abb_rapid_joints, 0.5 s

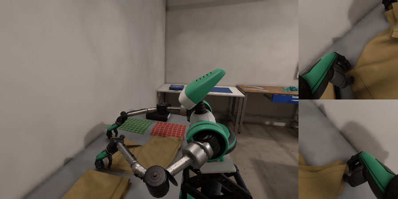R joints 97 23 -89 53 71 -51 27, 749 -132 16, 0 0 -100, 99 17 0, 24, tips 15 29 123, 21 67 125, 4 69 125, -12 65 122, -28 67 109. L joints 77 43 -64 90 48 -68 40, 653 179 16, 0 1 -100, -100 10 0, 32, tips 15 -23 124, 21 -71 125, 4 -70 126, -13 -68 122, -28 -70 109. Torso joints 163. Base. Camera 214 884 681, 20 -94 -29, -98 -20 -1
T_ROB_R: MoveAbsJ [96.9,22.6,-89.3,53.1,70.6,-51.2,27.1], vmax, fine, tool0;
T_ROB_R: g_MoveTo 24.2;
T_ROB_R: Set_thumb [15.3,28.6,123.5];
T_ROB_R: Set_index [20.9,66.9,124.7];
T_ROB_R: Set_middle [4.1,68.7,124.8];
T_ROB_R: Set_ring [-12.4,64.8,121.8];
T_ROB_R: Set_little [-27.8,66.8,109.2];
T_ROB_L: MoveAbsJ [77.2,43.0,-64.4,90.3,48.2,-67.5,39.6], vmax, fine, tool0;
T_ROB_L: g_MoveTo 32.1;
T_ROB_L: Set_thumb [14.6,-23.4,124.0];
T_ROB_L: Set_index [20.7,-70.9,125.5];
T_ROB_L: Set_middle [4.1,-70.1,125.6];
T_ROB_L: Set_ring [-12.5,-68.0,121.6];
T_ROB_L: Set_little [-27.7,-70.0,109.2];
Set_torso [163.1];
Set_base [0.0,0.0,0.0];

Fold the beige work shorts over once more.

T_ROB_R: MoveAbsJ [96.6,22.4,-89.3,52.7,70.5,-50.9,27.0], vmax, fine, tool0;
T_ROB_R: g_MoveTo 0.0;
T_ROB_R: Set_thumb [17.4,49.2,117.4];
T_ROB_R: Set_index [20.9,56.2,122.3];
T_ROB_R: Set_middle [4.1,61.8,123.4];
T_ROB_R: Set_ring [-12.4,61.1,121.8];
T_ROB_R: Set_little [-27.9,63.1,109.0];
T_ROB_L: MoveAbsJ [76.9,43.0,-64.5,90.1,47.9,-67.0,39.6], vmax, fine, tool0;
T_ROB_L: g_MoveTo 25.1;
T_ROB_L: Set_thumb [15.6,-28.6,123.9];
T_ROB_L: Set_index [21.6,-67.4,125.0];
T_ROB_L: Set_middle [4.1,-66.8,125.1];
T_ROB_L: Set_ring [-12.6,-63.3,121.6];
T_ROB_L: Set_little [-27.2,-65.8,109.1];
Set_base [0.1,0.0,0.0];
